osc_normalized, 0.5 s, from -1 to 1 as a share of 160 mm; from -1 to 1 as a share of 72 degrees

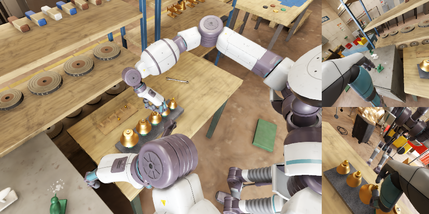R 680 -80 148, 0 2 -100, -100 6 0, 11, tips 24 36 134, 26 80 135, 9 54 92. L 594 398 438, 0 -1 -100, -97 -24 0, 119, tips 21 14 152, 30 -130 154, 6 -130 154. Base. Camera 445 544 992, 20 -61 -77, -94 -34 3

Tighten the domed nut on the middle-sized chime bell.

[-0.004, -0.004, -0.001, -0.004, -0.003, 0.790, 0.81, 0.000, 0.000, 0.000, 0.000, 0.000, 0.000, 0.000, 0.000, 0.000, 0.000, 0.000, 0.000, 0.000, 0.000, 0.000, -1.00, 0.000, 0.000, 0.000, 0.000, 0.000, 0.000, 0.000, 0.000, 0.000, 0.000, 0.000, 0.000]
